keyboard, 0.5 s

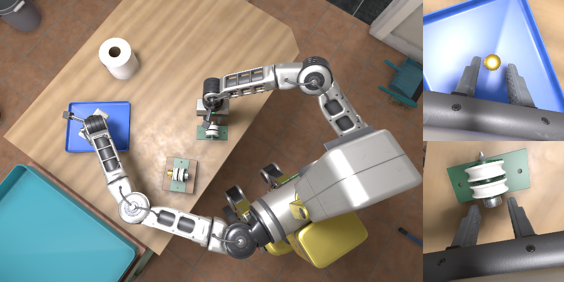R 6 974 282, 0 99 -17, -100 0 2, 39. L -451 981 271, -45 85 28, 53 0 85, 36. Base. Camera 1026, 0 98 20, 100 0 0

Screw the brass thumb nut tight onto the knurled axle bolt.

R> f15 s3 L> a7 f17 w5
